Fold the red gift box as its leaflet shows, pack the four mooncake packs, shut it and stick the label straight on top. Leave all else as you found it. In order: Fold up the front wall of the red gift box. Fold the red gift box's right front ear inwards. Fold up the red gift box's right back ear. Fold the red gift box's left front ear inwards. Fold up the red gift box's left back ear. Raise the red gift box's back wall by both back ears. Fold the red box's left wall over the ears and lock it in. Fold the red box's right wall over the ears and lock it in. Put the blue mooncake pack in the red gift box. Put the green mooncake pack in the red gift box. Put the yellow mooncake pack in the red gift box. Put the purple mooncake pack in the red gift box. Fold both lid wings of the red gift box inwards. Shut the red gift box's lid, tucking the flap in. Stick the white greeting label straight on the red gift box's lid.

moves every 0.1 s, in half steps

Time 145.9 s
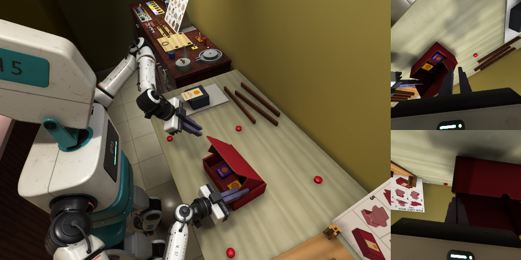C547 R525693344584529545453498588002e454664240 L484663395555582516506478597016e429602457

L510460497509530520500
L516460492509528520500
L520462487510528519536
L524468481509530518500
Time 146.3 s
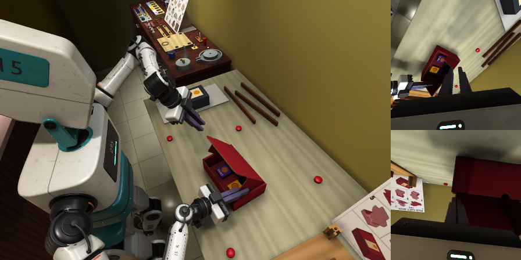C547 R525693344584529545453498588002e454664240 L487655393544589510530474592016e429600456

L529472478508530519500
L537482471510530519500
L544490463509530518500
L548496459509530518500
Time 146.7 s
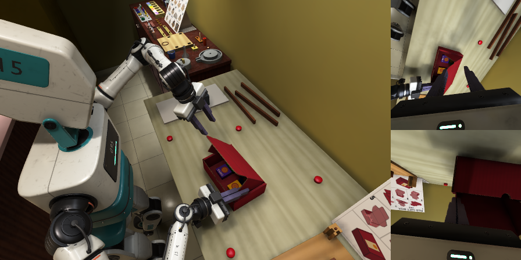C547 R525693344584529545453499588002e454664240 L495650387532594507554475580052e436599446

L550500458509530518500
L552502457509530518500
L552504457509530518500e534504411
L546522459508526516500
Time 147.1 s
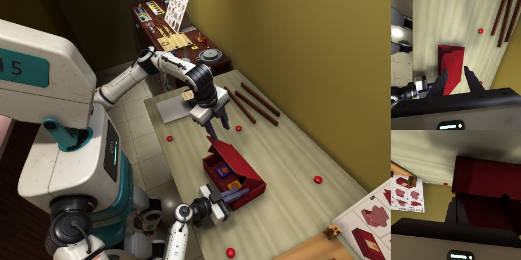C547 R525693344584529545453499588002e454664240 L505651377519598508574480564052e445601428

L539536468507522512500
L525528482503514505500
L509510495
hold
